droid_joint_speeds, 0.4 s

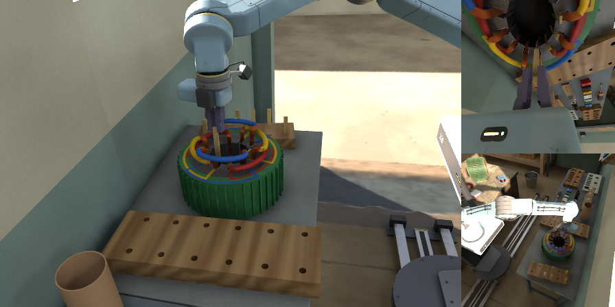R joints -4 57 38 58 -57 87 -64, 684 225 194, 1 1 -100, -97 26 0, 10. Torso joints 535. Base. Camera 471 864 561, 24 -80 -55, -97 -24 -8

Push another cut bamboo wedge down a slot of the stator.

[-0.04, 0.01, -0.03, -0.01, -0.02, 0.00, 0.04, 1.00, 0.000, 0.000, 0.000, 0.000]
